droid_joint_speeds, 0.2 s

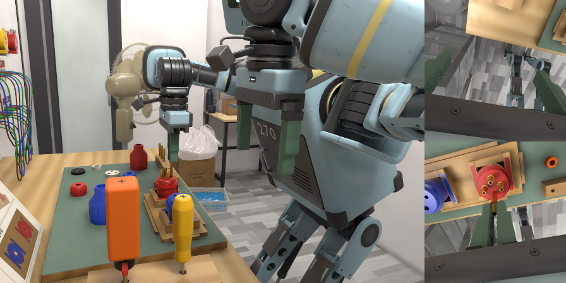R joints 127 17 -93 108 -79 87 -89, 405 -14 147, 0 0 -100, 0 -100 0, 6. L joints 135 71 -81 124 -67 109 -123, 360 332 256, -1 0 -100, 0 -100 0, 110. Torso joints 421. Base. Camera 593 705 383, -37 -90 -25, -93 37 5

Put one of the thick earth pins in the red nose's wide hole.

[-0.20, -0.01, -0.16, 0.06, -0.25, -0.15, 0.06, 1.00, 0.00, 0.00, 0.00, 0.00, 0.00, 0.00, 0.00, 0.00, 0.000, 0.000, 0.000, 0.00]
